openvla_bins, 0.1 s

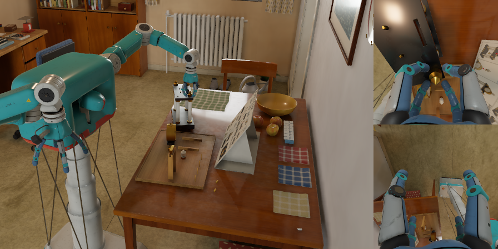R -372 93 1146, -2 87 48, -45 -44 78, 126, tips 0 -73 123, 72 0 123, 0 72 123, -72 0 123. L 19 -171 2142, -2 88 48, 84 -25 49, 38, tips 0 26 123, 26 0 123, 0 -25 123, -26 0 123. Base. Camera 1847, 2 -88 -48

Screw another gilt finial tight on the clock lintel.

128 128 128 128 128 128 255 128 128 128 128 128 128 128 128 128 128 128 128 128 129 128 128 90 107 76 128 128 128 128 128 128 128 128 128 128 128 128 128 128 128
